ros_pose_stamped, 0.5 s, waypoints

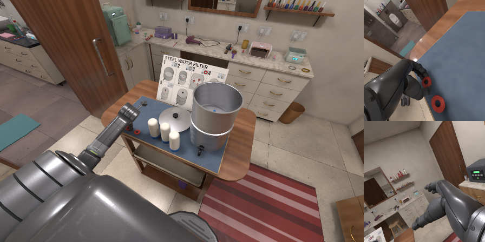R 280 -369 1372, 75 60 -29, 67 -67 32, 96, tips 15 -12 123, 21 106 124, 4 106 125, -13 107 122, -28 104 102. L 338 574 846, 0 0 -100, -9 -100 0, 26, tips 15 -25 124, 24 -67 125, 7 -66 125, -10 -40 60, -21 -39 55. Base. Head 30 48. Camera 58 73 1472, 58 32 -75, 50 -87 2
right_pose: {position: {x: 0.2802, y: -0.3690, z: 1.3724}, orientation: {x: -0.703, y: -0.391, z: -0.585, w: 0.099}}
right_gripper: {position: 0.0960}
right_thumb: {thumb_x: 0.0150, thumb_y: -0.0121, thumb_z: 0.1231}
right_index: {index_x: 0.0211, index_y: 0.1057, index_z: 0.1242}
right_middle: {middle_x: 0.0040, middle_y: 0.1064, middle_z: 0.1253}
right_ring: {ring_x: -0.0125, ring_y: 0.1067, ring_z: 0.1216}
right_little: {little_x: -0.0281, little_y: 0.1044, little_z: 0.1022}
left_pose: {position: {x: 0.3376, y: 0.5739, z: 0.8464}, orientation: {x: 0.999, y: -0.045, z: 0.001, w: 0.000}}
left_gripper: {position: 0.0261}
left_thumb: {thumb_x: 0.0155, thumb_y: -0.0254, thumb_z: 0.1242}
left_index: {index_x: 0.0239, index_y: -0.0670, index_z: 0.1253}
left_middle: {middle_x: 0.0067, middle_y: -0.0661, middle_z: 0.1252}
left_ring: {ring_x: -0.0096, ring_y: -0.0400, ring_z: 0.0601}
left_little: {little_x: -0.0208, little_y: -0.0393, little_z: 0.0548}
base: {forward: 0.0000, left: 0.0000, turn_left: 0.000}
head: {pan: 0.522, tilt: 0.839}

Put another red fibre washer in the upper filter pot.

right_pose: {position: {x: 0.2802, y: -0.3690, z: 1.3728}, orientation: {x: -0.704, y: -0.391, z: -0.585, w: 0.099}}
right_thumb: {thumb_x: 0.0149, thumb_y: -0.0120, thumb_z: 0.1231}
right_index: {index_x: 0.0211, index_y: 0.1056, index_z: 0.1242}
right_ring: {ring_x: -0.0126, ring_y: 0.1067, ring_z: 0.1216}
left_pose: {position: {x: 0.3453, y: 0.5706, z: 0.8803}, orientation: {x: 0.999, y: -0.051, z: 0.003, w: 0.001}}
left_gripper: {position: 0.0113}
left_thumb: {thumb_x: 0.0155, thumb_y: -0.0354, thumb_z: 0.1222}
left_index: {index_x: 0.0233, index_y: -0.0627, index_z: 0.1244}
left_middle: {middle_x: 0.0065, middle_y: -0.0610, middle_z: 0.1235}
left_ring: {ring_x: -0.0100, ring_y: -0.0413, ring_z: 0.0565}
left_little: {little_x: -0.0210, little_y: -0.0404, little_z: 0.0517}
base: {forward: -0.0002, left: -0.0001, turn_left: 0.000}
